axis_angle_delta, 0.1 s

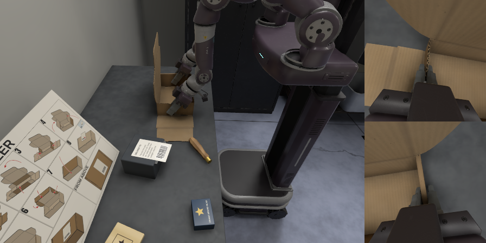R 491 -135 36, 54 -5 -84, 6 -99 10, 17. L 491 108 27, 59 3 -81, 5 -100 1, 7. Base. Camera 406 834 604, 4 -75 -66, -100 -5 0

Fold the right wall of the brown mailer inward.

right position: 0.0 0.1 -1.4; rotation: -0.54 0.29 -0.79 0.6; gripper: 1.2
left position: 0.0 -0.2 -0.4; rotation: 0.61 -0.75 0.24 0.7; gripper: 0.0
base: 0.0 0.0 0.0
